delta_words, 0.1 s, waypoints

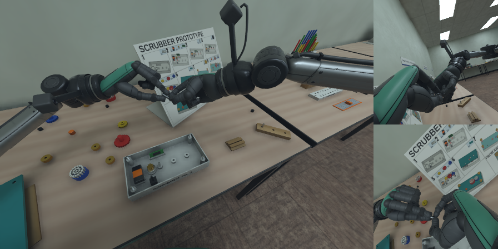R -48 191 270, -87 41 -27, -12 36 93, 0, tips 18 38 106, 20 54 108, 7 44 64, -10 43 57, -22 41 52. L -62 173 273, 85 52 -3, -50 79 -35, 0, tips 15 -37 125, 16 -55 126, 6 -43 74, -10 -40 66, -21 -39 60. Base. Head 0 26. Camera 371, 0 72 69, 100 0 0

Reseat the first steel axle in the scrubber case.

R up 1 away 1 tipaway 0 open 1t501503497i500497498m500500500r500500500l501499501 L left 1 down 1 near 1 tipaway 0t500499499i500503498m501500498r500500499l500500499 B500500500 E503502
